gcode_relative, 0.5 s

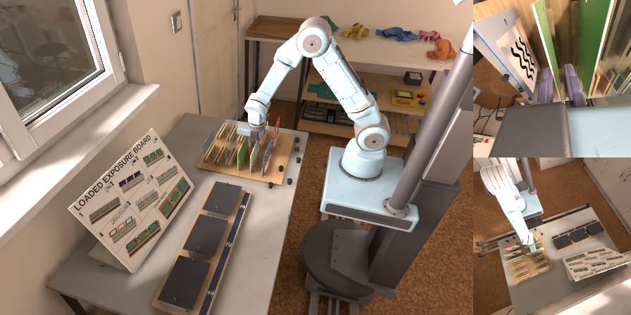R 486 14 851, 1 0 -100, 100 2 1, 18. Base. Camera 238 1016 1665, 24 -72 -65, -95 -31 -1

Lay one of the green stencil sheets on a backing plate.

G91 G1 X0.1 Y0.1 Z-0.7 A0.0 B0.0 C0.0 S1.2
